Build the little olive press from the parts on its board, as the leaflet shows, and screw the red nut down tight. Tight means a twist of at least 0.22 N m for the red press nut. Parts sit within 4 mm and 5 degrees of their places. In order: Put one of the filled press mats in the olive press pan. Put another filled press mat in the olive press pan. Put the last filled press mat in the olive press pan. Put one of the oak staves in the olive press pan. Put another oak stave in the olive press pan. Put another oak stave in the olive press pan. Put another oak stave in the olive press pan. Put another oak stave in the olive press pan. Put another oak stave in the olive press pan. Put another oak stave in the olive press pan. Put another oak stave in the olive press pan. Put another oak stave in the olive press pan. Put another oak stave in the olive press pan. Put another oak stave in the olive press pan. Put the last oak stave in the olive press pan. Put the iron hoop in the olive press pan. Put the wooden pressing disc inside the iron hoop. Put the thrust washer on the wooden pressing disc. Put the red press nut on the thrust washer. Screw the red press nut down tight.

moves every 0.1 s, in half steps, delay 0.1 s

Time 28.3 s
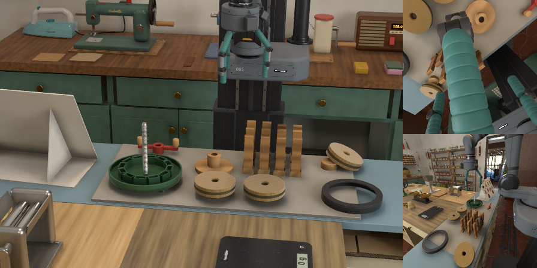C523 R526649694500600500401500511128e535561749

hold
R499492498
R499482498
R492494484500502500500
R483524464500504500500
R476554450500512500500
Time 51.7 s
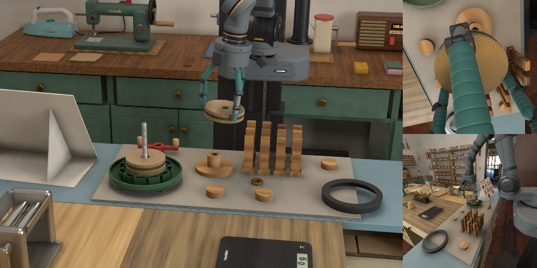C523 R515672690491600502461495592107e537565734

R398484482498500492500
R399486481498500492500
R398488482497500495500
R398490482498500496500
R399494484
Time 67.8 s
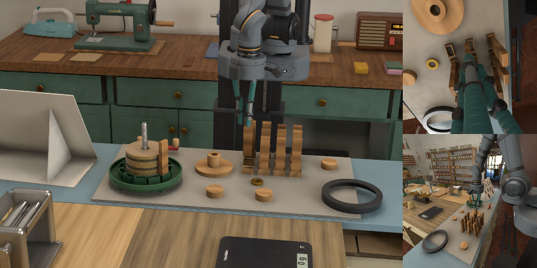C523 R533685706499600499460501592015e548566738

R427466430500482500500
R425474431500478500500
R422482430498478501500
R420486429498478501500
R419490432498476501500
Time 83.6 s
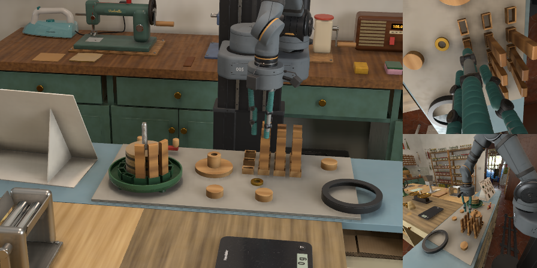C523 R545690693500600500460500592032e558575732

R500526500
R500516500
hold
hold
hold
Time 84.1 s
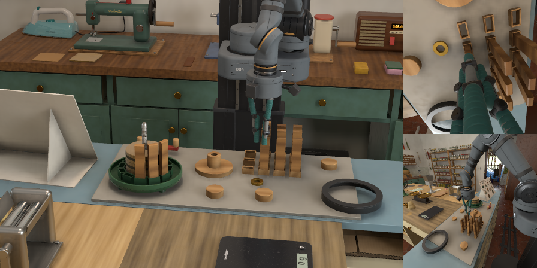C523 R545695693500600500461500592015e557578729

hold
R500498500
R500486500
R497468499
R485452492
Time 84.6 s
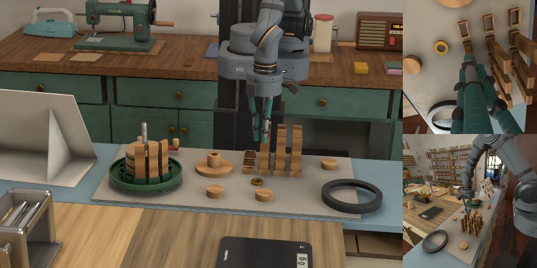C523 R545694693500600500460500592015e557577730

R467444481500502500500
R442452467500504500500
R420464456500508500500
R408474451502512499500
R406482450500516500500
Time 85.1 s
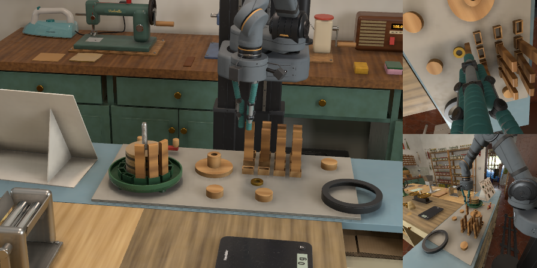C523 R530680685500600500465500594015e551574730

R407488452498518501500
R407488452498518501500
R407490452498518501500
R406492450497518499500
R406492450497518499500
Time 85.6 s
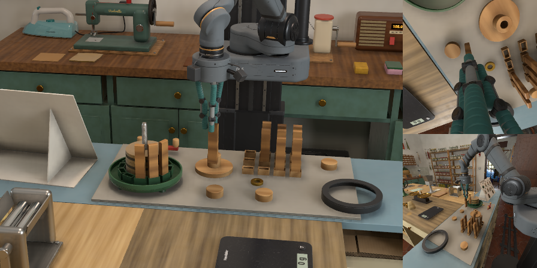C523 R505677672500600501481499598015e534580719

R407492452498518501500
R406492455498520501500
R404494456498520501500
R402494459498518501500
R401496467496518502500
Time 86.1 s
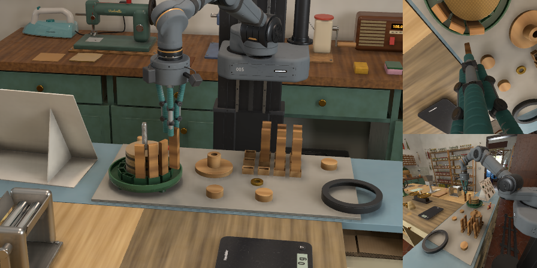C523 R481675660500600501497499600015e512591707

R398498479496516500500
R401500496497514499500
R409508525498510501500
R427516550498506501500e465504528
R462522556
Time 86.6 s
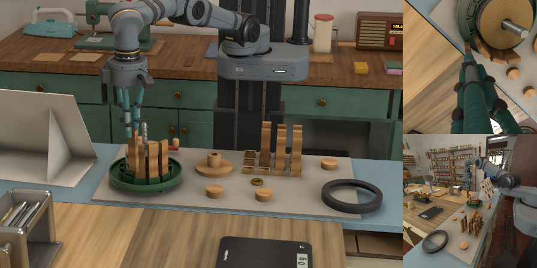C523 R452676659500600501512499599015e489604705

R492528549
R504528529
R504522512
R499512503
hold
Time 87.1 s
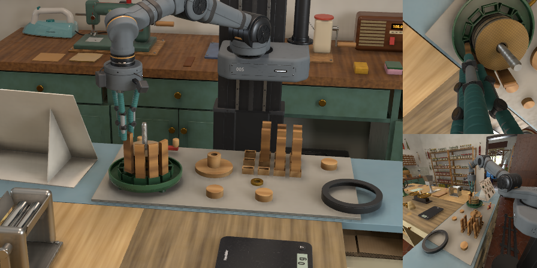C523 R450682668500600500512500599015e490602710

hold
hold
hold
R500502500
R502506499
R502508499499498498500
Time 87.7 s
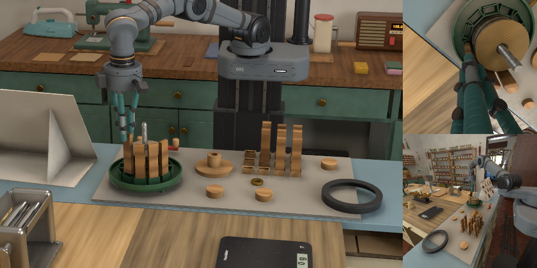C523 R450682668500600500512500599015e490602710

R500510500
R498512501500500500500
R500512500
R502512499
R502510499
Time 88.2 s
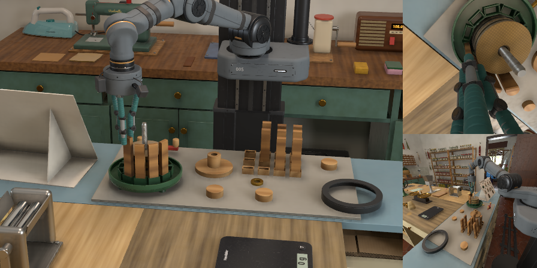C523 R450685668500600500512500599015e490604710

R502510499
R502512499
R502512499
R502510499
R500508500
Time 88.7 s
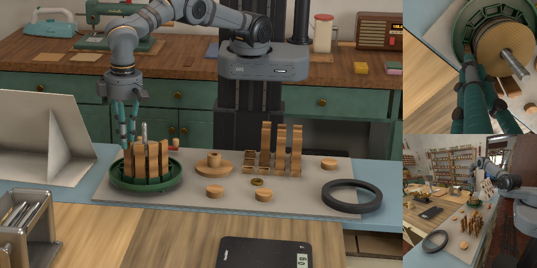C523 R450688668500600500512500599015e490605709

hold
hold
R500498500499500498514
R502498499500500500512
R500498500
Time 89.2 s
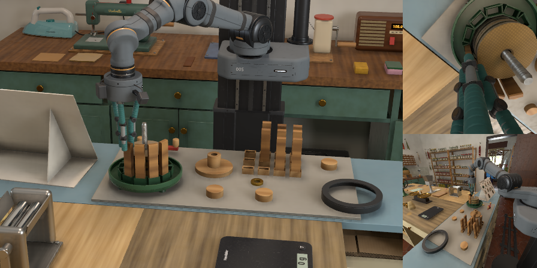C523 R450689668500600500512500599016e490605709

R500496500
R498482501
R503466501
R519450501
R540438504500498500500
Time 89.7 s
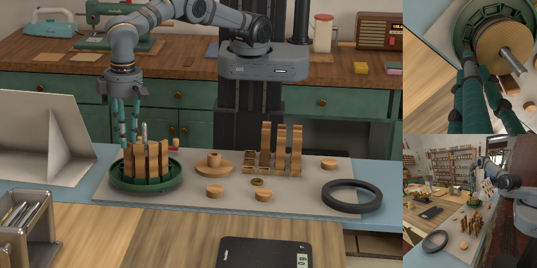C523 R450685668500600500512500599027e491603710

R567440507500494500500
R589450514500490500505
R603466523502486499500
R605482531502482499500
R602494539502480499500
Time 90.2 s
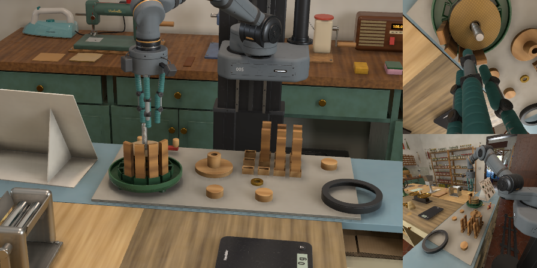C523 R469671671499600499505501600032e508588715

R600502544504480498500
R601508546504480498500
R600510547502480499500
R600510547502480499500
R600512547502480499500
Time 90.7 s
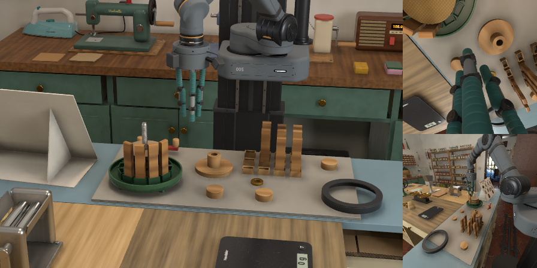C523 R497672683500600499485501599032e530576726

R598514548502480499500
R598514548502480499500e568488543
R599514545502482499500e565488542
R598518548503484501500
R594524545502486499500
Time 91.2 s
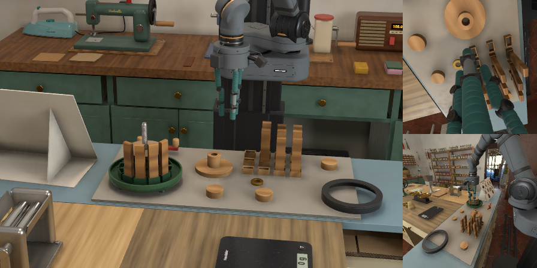C523 R524676696500600498467501594032e550571739

R588530542502492499500
R572536534
R552540525
R527536513
R509526504
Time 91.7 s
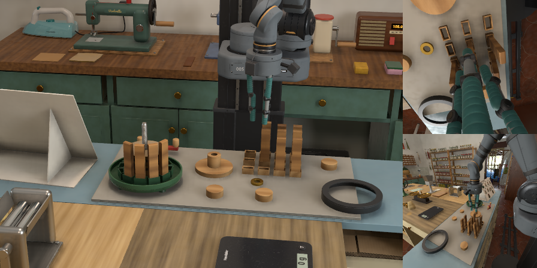C523 R545685706500600499461501592032e561570745

R501512502
hold
R500500500
hold
hold
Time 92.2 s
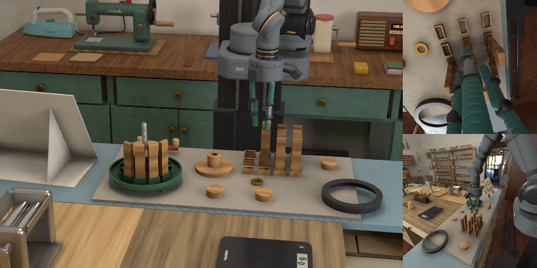C523 R547688707500600499461500592032e561571743

hold
R498514501502498499500
R497528499502498499477
R499532498
R500528500
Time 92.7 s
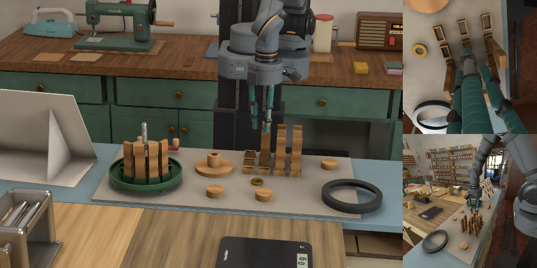C523 R546691707500600500460500592030e559572741

R501516502
hold
hold
hold
hold
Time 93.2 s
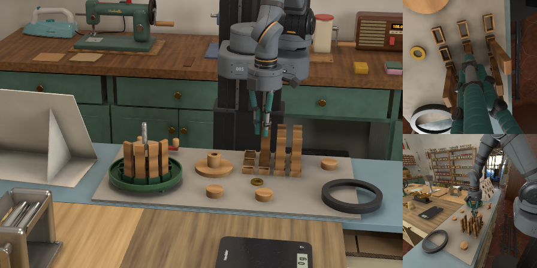C523 R546695707501600500460500592015e558574739

R500500500
R500488500
R496468500
R478448498
R458438493500502500500
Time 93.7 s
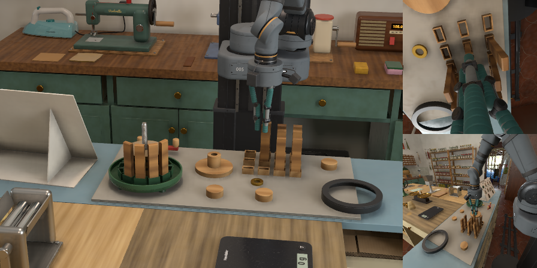C523 R546690707500600500460500592015e559572741

R432442491502508499500
R410452489502514499500
R399462488500522500500
R394468488501528502500
R394472488501532502500
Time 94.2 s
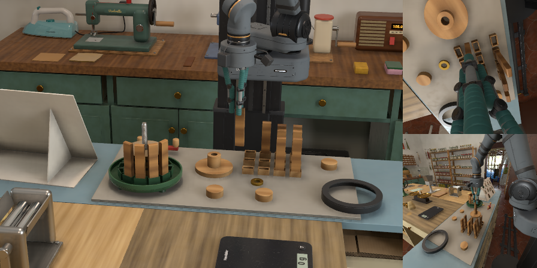C523 R524676704501600500473500596015e551568743

R393476486500534500500
R393478486500534500500
R393476486500534500500e440520480
R396478487499534503500
R396478487499534503500
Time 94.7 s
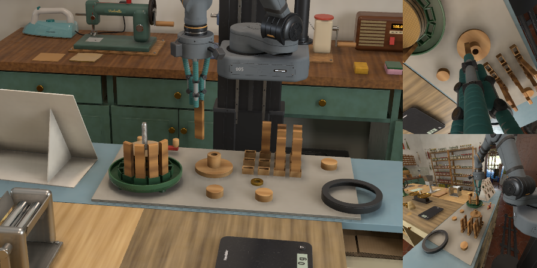C523 R495669700501600501505499600015e534571737

R395480485499532503500
R393482482498534501500
R394484479498534501500
R397488473498532501500
R401492462498532501500
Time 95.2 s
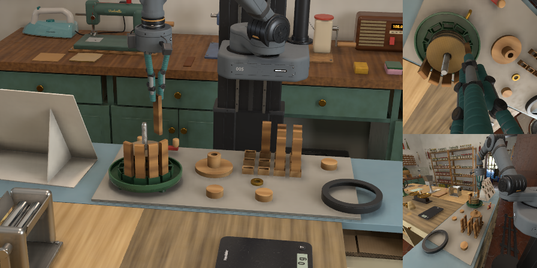C523 R466664695501600501536499593015e513578730

R406496450498532501500
R416506440498528501500
R430520435498520501500
R458544443496512502500
R487564455496506502500
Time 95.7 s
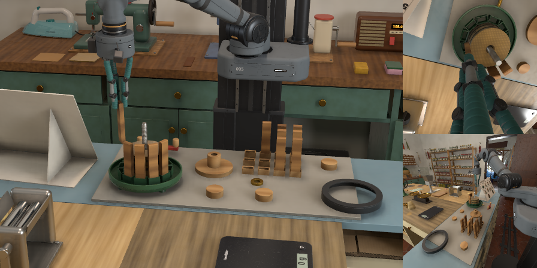C523 R443666681501600502558498581015e488592719

R511566469
R520560483
R516546492
R508530498
hold
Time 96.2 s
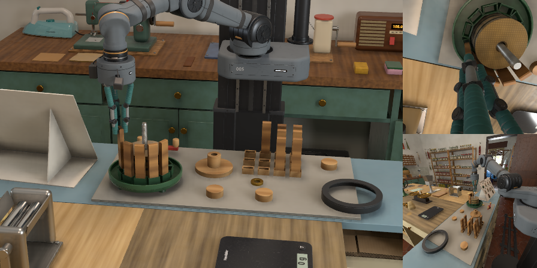C523 R445681675501600500560499580015e488601714

R500504500
hold
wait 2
R501502502501502502500
R501504502
R501506502
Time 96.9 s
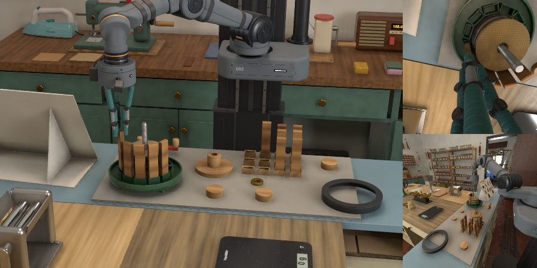C523 R445683675500600500560500580015e489602714

R501510502
R500512500
R500512500e505510502
R500510500e505510502
R502510499
